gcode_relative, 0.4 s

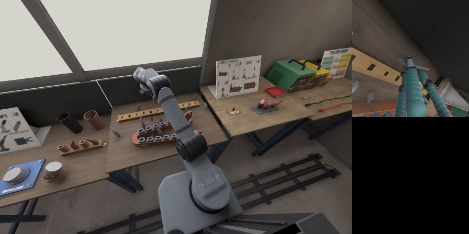R 786 106 100, 38 -22 -90, 92 3 39, 27. Base. Camera 15 147 729, 62 -17 -76, -27 -96 0

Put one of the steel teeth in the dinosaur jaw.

G91 G1 X-81.7 Y38.2 Z29.4 A0.7 B1.2 C-11.2 S1.4
